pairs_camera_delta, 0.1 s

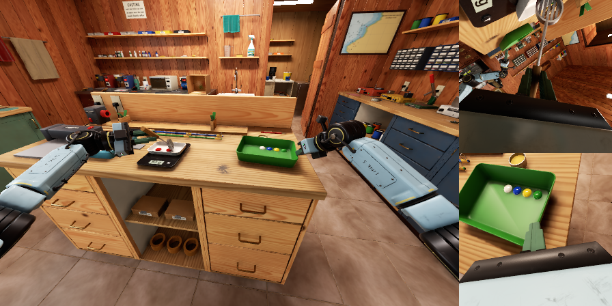R 288 -2 631, -19 25 95, 97 -12 23, 0. L -298 -67 594, 91 -17 39, -28 -93 25, 17. Camera 380, 0 -87 -50

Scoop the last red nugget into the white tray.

R: position x=+1 y=+5 z=+3 rotation rx=-0.7 ry=+0.1 rz=-0.2 grip=+1 | L: position x=-4 y=+1 z=+1 rotation rx=+0.5 ry=+1.3 rz=-2.2 grip=-17
